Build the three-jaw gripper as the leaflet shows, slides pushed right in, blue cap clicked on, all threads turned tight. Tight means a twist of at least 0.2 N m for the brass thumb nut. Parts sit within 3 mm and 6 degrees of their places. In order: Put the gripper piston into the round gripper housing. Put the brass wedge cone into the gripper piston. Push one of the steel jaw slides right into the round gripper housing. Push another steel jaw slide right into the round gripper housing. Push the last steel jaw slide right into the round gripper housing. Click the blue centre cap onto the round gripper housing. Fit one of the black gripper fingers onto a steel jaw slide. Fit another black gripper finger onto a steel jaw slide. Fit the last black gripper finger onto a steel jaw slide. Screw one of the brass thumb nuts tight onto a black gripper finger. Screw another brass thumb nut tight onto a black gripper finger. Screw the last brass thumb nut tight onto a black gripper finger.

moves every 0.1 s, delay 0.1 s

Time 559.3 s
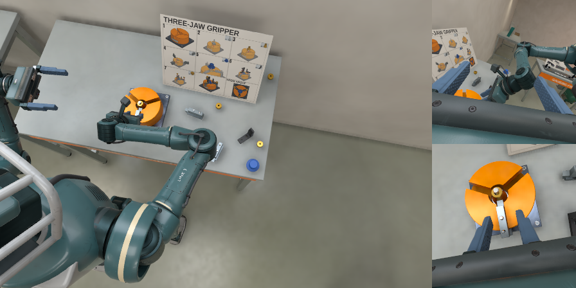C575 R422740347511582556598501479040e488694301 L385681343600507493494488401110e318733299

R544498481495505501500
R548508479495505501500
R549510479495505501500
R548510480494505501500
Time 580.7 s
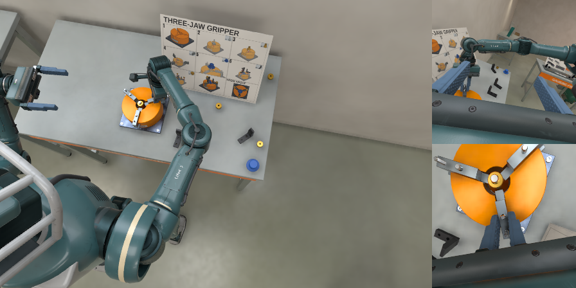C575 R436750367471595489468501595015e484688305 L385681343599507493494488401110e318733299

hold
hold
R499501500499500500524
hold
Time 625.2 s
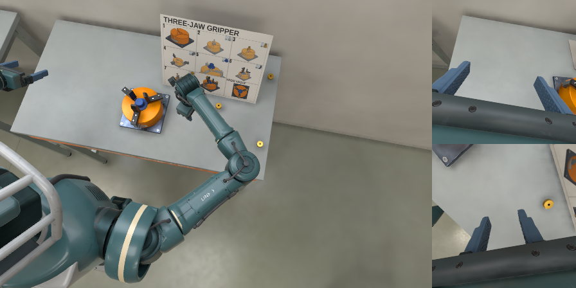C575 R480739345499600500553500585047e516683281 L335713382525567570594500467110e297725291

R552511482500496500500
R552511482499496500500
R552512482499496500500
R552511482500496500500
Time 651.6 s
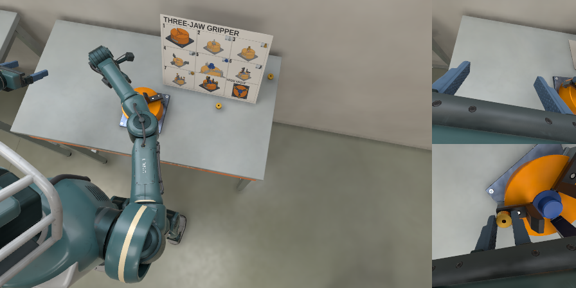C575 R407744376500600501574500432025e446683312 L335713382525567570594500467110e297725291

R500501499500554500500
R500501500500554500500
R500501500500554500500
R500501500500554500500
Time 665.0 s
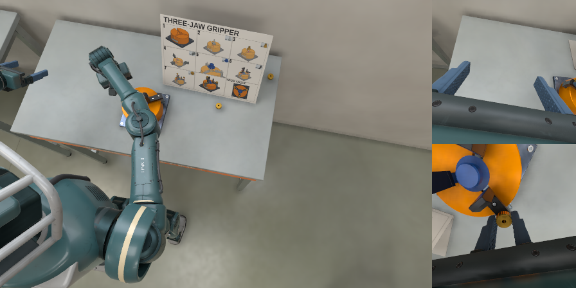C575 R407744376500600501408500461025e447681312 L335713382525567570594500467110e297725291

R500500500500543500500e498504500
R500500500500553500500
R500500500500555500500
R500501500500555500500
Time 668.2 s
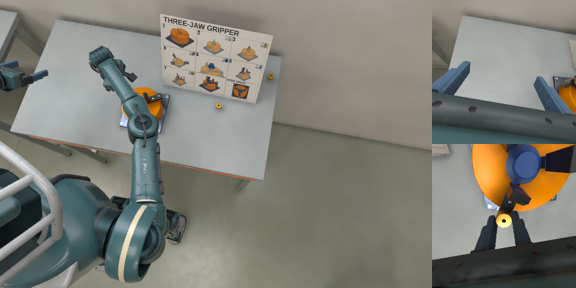C575 R407744376500600501484501401025e446684312 L335713382525567570594500467110e297725291

hold
hold
hold
R500500499499500500510
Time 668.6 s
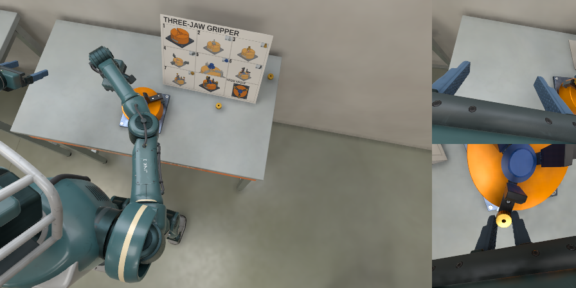C575 R406744376500600501478501402025e446685312 L335713382525567570594500467110e297725291

R500500499499500500509
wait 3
R500500500
hold
hold
R500488501501500500512
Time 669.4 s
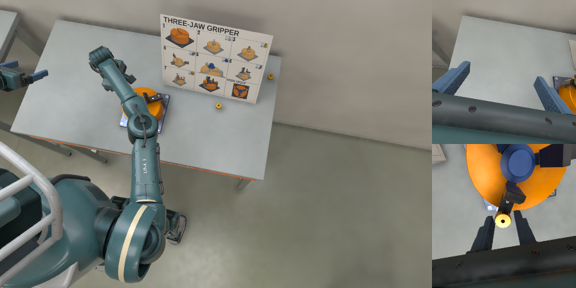C575 R406744376500600500478500402034e446684312 L335713382525567570594500467110e297725291

R500476501503500501500
R500471503508500503500
R499475504514500505500
R499479505517500506500e540505498
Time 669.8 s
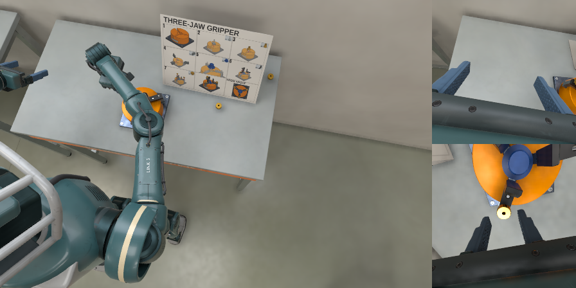C575 R406737376498600506478505403046e452682312 L335713382525567570594500467110e297725291

R498481504518500507500
R498482505518500507500
R498483505517500506500
R499488503512500504500
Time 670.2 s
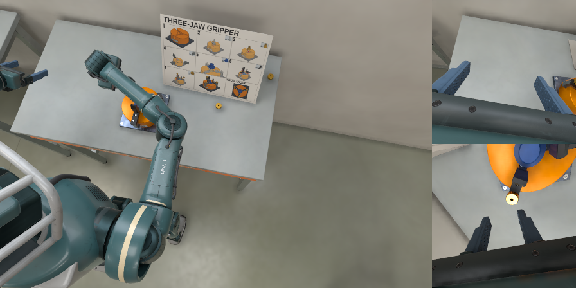C575 R406728378489594532476528407046e468684311 L335713382525567570594500467110e297725291

R499492502508500503500
R499496501504500502500
hold
hold
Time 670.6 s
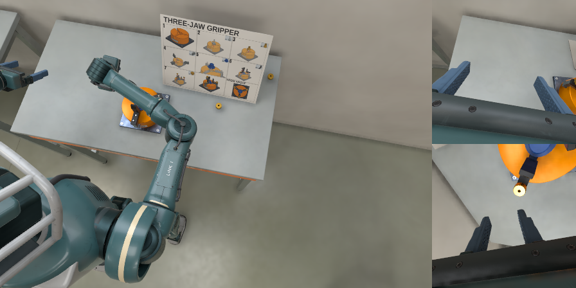C575 R405724379485589544474539412046e473685310 L335713382525567570594500467110e297725291

R500500500
hold
B499498502
B498495506
B496491511
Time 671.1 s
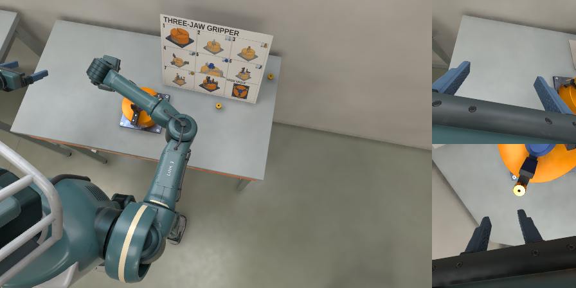C575 R405724379485589544475539412046e473685310 L334713381524567570594500467110e297725291

B495488516
B493484520
B492481524
B491477528
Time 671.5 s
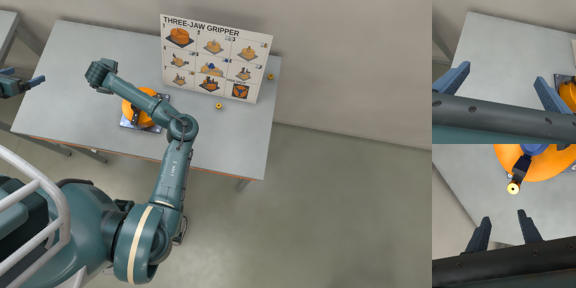C575 R403724376482589543479539410046e474685310 L332713375521567571596500472110e299725284

B490474532
B489472535
B488470539
B487467542
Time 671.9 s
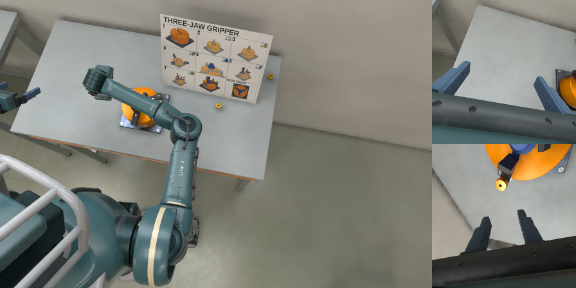C575 R400724369478589541488539409046e477685310 L329713361514567573598500481110e305725268

B486464544
B486463546
B485462548
B485460550
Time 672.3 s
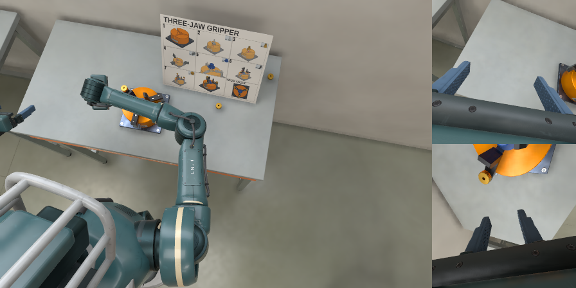C575 R396724359473589538500539408046e480685311 L327713342504567574600500494110e315725247

B485459551
B485459551
B484459551
B484459551
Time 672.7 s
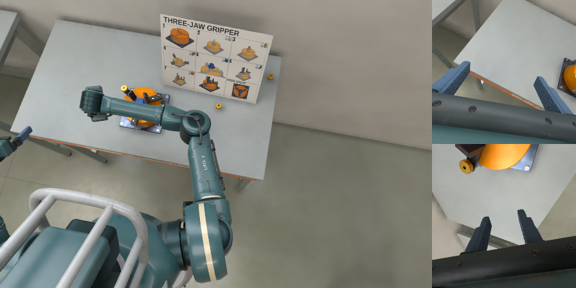C575 R393724347468589533514539409046e483685313 L328713320493567574600500509110e329725225

B485460550
B485461549
B485462547
B486464545
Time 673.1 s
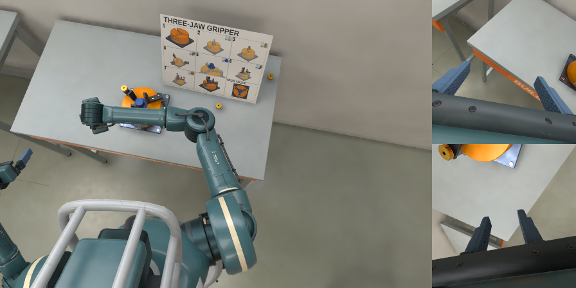C575 R392724336463589528527539412046e487685314 L332713299482567572597500524110e347725205

B487466543
B488468541
B488470538
B489472534
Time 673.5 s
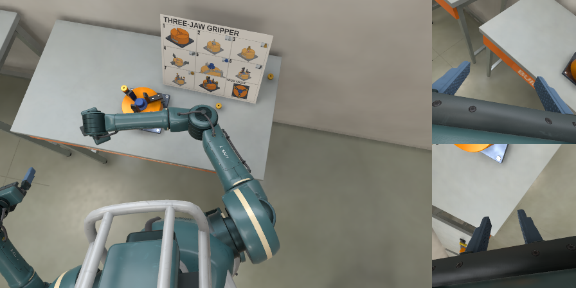C575 R393724326460589524538539416046e489685317 L337713282474567569593500536110e365725190

B490475531
B491479527
B493483522
B494486518
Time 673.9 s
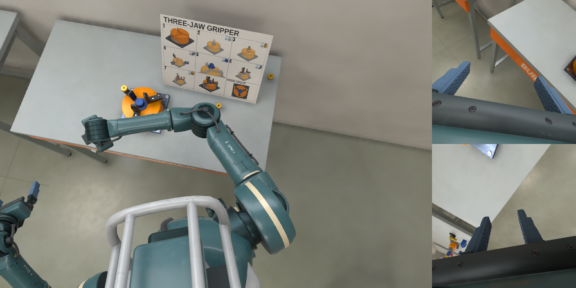C575 R394724319458589520545539420046e491685318 L342713271468567567590500544110e379725181

B495489514
B497492510
hold
hold
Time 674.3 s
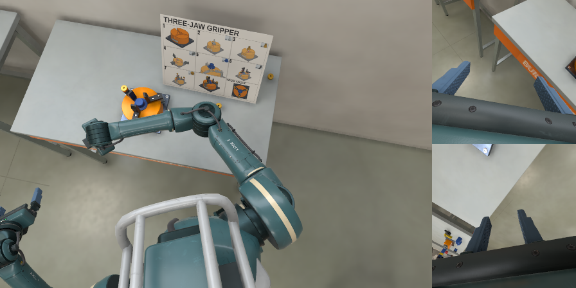C575 R395724316457589518548539422046e492685319 L345713266465567566588500547110e386725177

hold
hold
hold
hold
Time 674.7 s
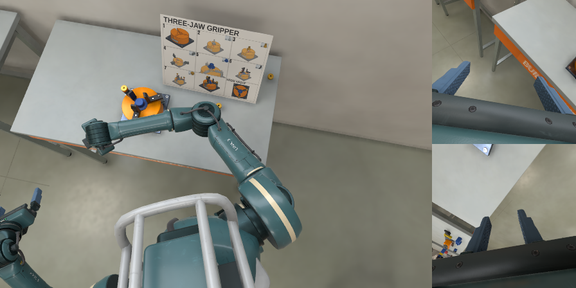C575 R394724316457589518548539421046e491685319 L345713266465567566588500547110e386725177

hold
R500488500
R501474501
R506460503501498499500
R515457507501496497500
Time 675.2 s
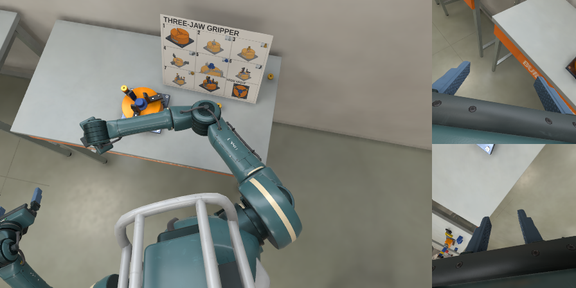C575 R395719316457589518548539422046e491682320 L345713266465567566588500547110e386725177

R530467515502492495500
R543482522504488492500
R550493526505486491500
R551497526504486491500
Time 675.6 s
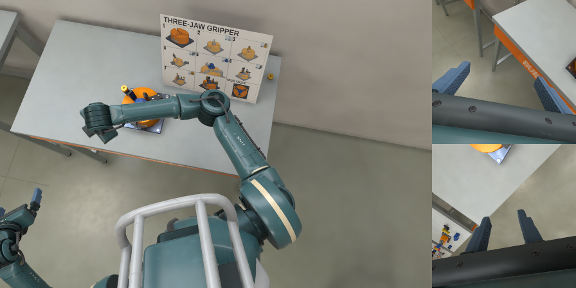C575 R406705322462591517559539429046e499675325 L345713266465567566588500547110e386725177

R552500525504486490500
R552500526505486490500
R552500526506486491500
R552499527506486491500
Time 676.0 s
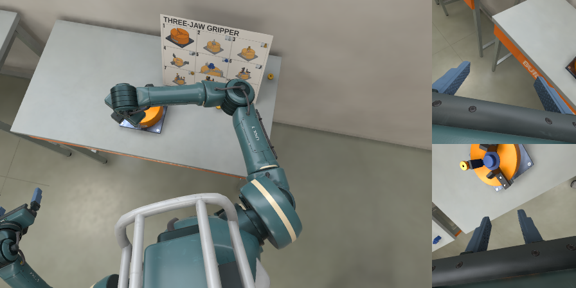C575 R428704332471594517577534445046e516674331 L345713266465567566588500547110e386725177

R552499527507486492500
R551499527507486493500
R551499527508486493500
R550499527508486493500
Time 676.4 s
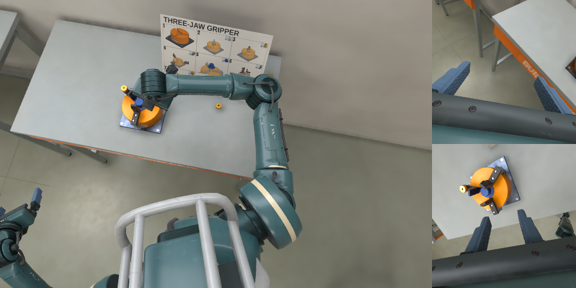C575 R450704343477595521589529466046e535673333 L345713266465567566588500547110e386725177

R550498527508486494500
R550498527508486494500
R550498527509486495500
R550498527510486495500e547495484
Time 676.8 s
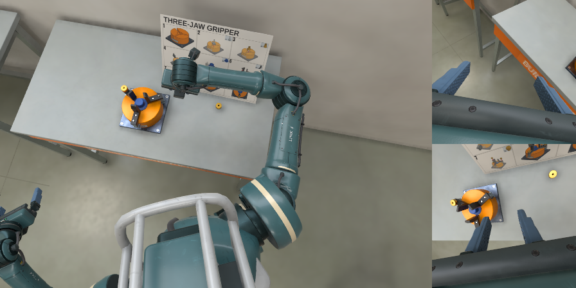C575 R471703354481594528597523488046e554672331 L345713266465567566588500547110e386725177

R550498527510486496500
R549497527510486498500
R549498528510486498500
R549498527510485498500
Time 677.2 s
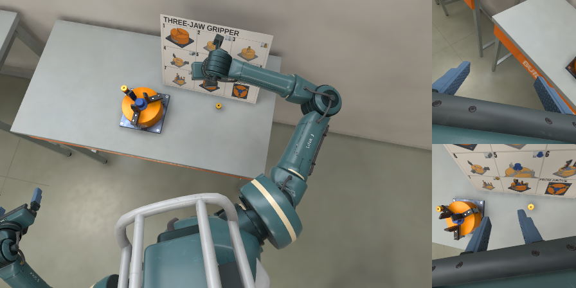C575 R492702366479590538598518512046e574670322 L345713266465567566588500547110e386725177

R549497527510485498500
R549497527510486499500
R548497527511486500500
R548497527511486501500
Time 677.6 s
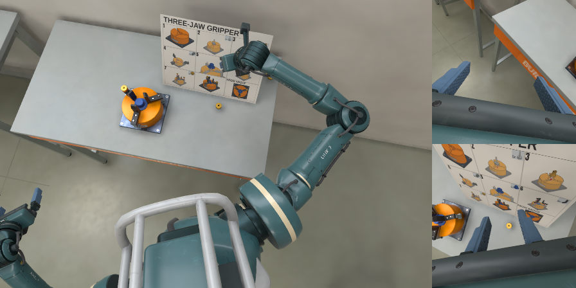C575 R513701377472585545593513534046e589669310 L345713266465567566588500547110e386725177

R548497526510486502500
R548497526510486502500
R548497526510486502500
R547497526510486503500
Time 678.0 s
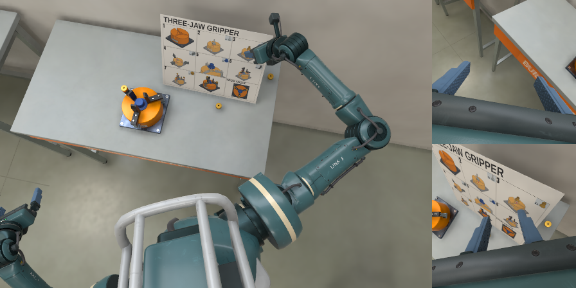C575 R533700388460577550584508554046e598667299 L345713266465567566588500547110e386725177

R546500525510486503500
R542505523510487503500
R531513517508490502500
R519522510505493501500
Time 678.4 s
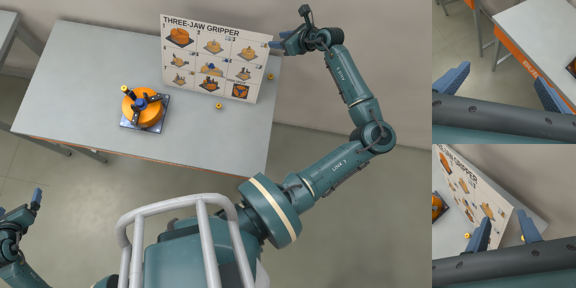C575 R553700398447567552572503570046e599667297 L345713266465567566588500547110e386725177

R510528505
R505531502501499500500
R501532500
R500532500
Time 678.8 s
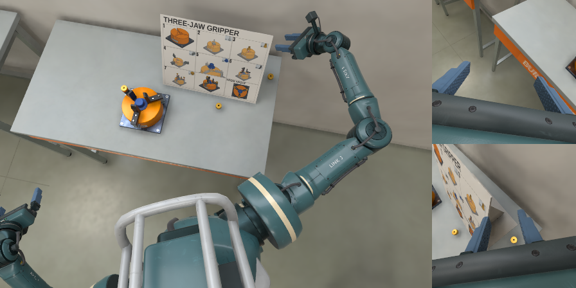C575 R559711401443564551567500574046e598668299 L345713266465567566588500547110e386725177

R500532500
R500532500
R500532499
R500532500
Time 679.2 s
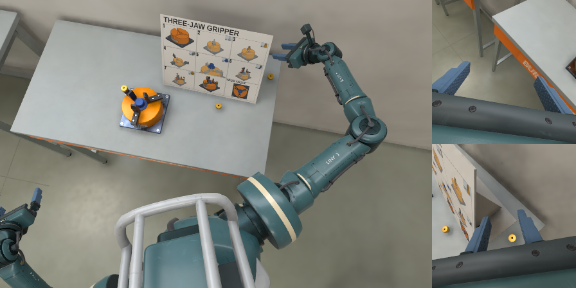C575 R558724401443564551567501574046e597669301 L345713266465567566588500547110e386725177

R501532500
R500532500
R500532499
R500531499
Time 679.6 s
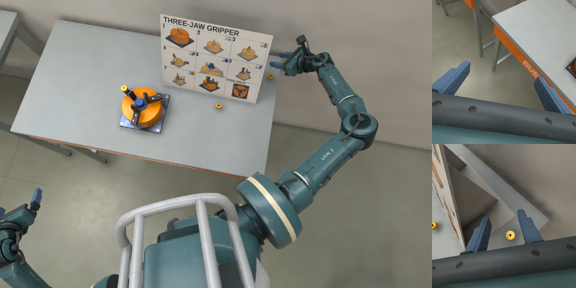C575 R559738401443564551567501574046e594673304 L345713266465567566588500547110e386725177

R500528500
R500522500
R500513500
hold
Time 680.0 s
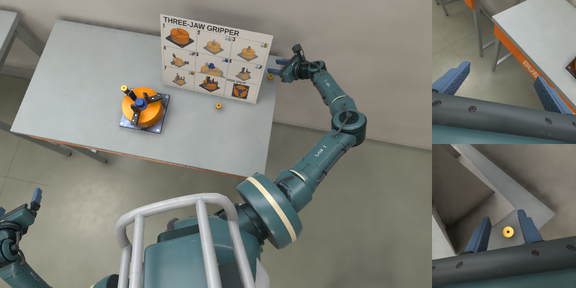C575 R558750401443564551567501574046e591677308 L345713266465567566588500547110e386725177

hold
hold
R500511499500499499500
R499522498
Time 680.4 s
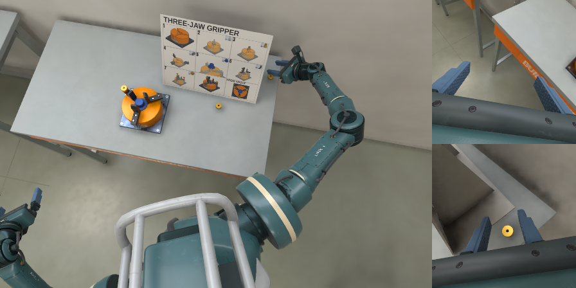C575 R559751401443564551567500574046e590678308 L345713266465567566588500547110e386725177

R498528498500500500500
R499527498
R500523499
R500518500
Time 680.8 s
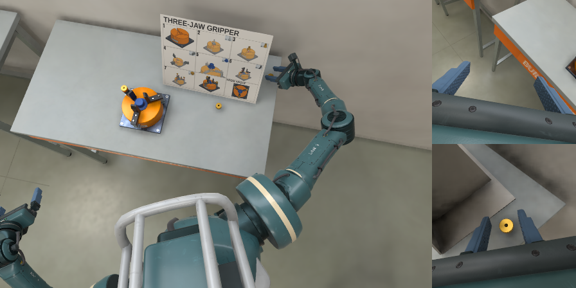C575 R558762400443564551567500574046e587683310 L345713266465567566588500547110e386725177

R500510500
hold
hold
hold
R500500500500500500460
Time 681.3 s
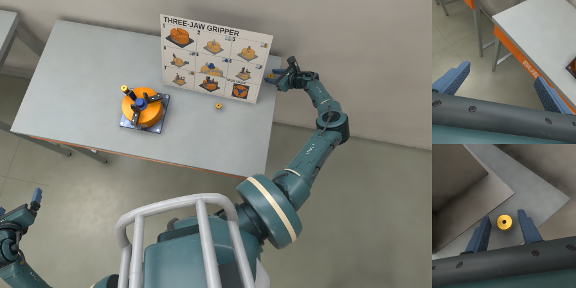C575 R558766400443564551567500574046e585687311 L345713266465567566588500547110e386725177

R500500500500500500460
R500500500500500500460
R500500500500500500464
hold
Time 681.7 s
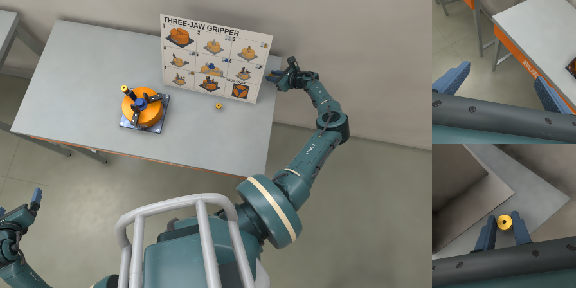C575 R558766400443564551567500574026e585687311 L345713266465567566588500547110e386725177

hold
R500498500
R500488500
R500474501
R500460500
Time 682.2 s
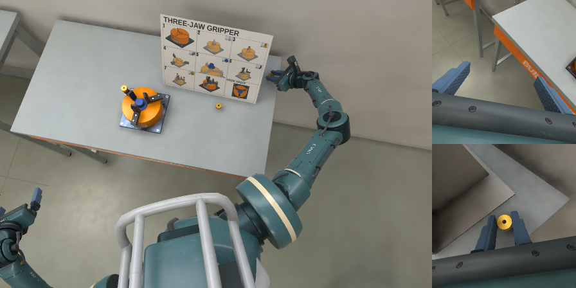C575 R558764400443564551567500574025e586685311 L345713266465567566588500547110e386725177

R500451500
R500445500
R500445500
R499445500
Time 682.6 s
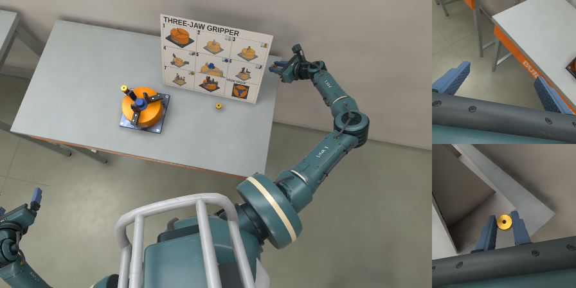C575 R558745400443564551567500574025e593675305 L345713266465567566588500547110e386725177

R499444500
R497445500
R492447499
R477457495
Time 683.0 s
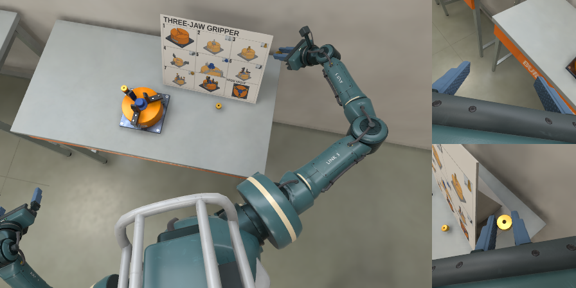C575 R558721400443564551567500574025e598668299 L345713266465567566588500547110e386725177

R463469490
R452483487
R448491487
R446496486
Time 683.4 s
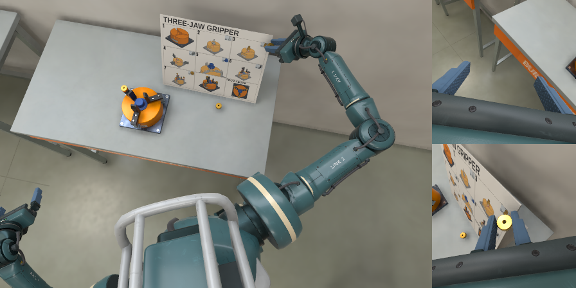C575 R544707397443565551567499574025e599666297 L345713266465567566588500547110e386725177

R446496486
R446495486
R445495486
R446496486
